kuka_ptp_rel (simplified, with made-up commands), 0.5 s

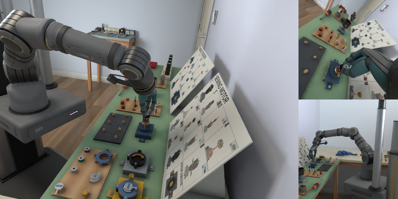R joints 29 48 53 70 0 70 -81, 533 121 84, 0 0 -100, -4 100 0, 10, tips 13 27 104, 20 50 106, 5 51 105. Torso joints 326. Base. Camera 813 -361 411, -44 78 -45, 84 53 9

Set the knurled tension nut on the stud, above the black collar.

PTP_REL {A1 3.45, A2 -16.68, A3 -4.65, A4 20.21, A5 6.89, A6 -25.93, A7 25.57}
GRIP(0.0)
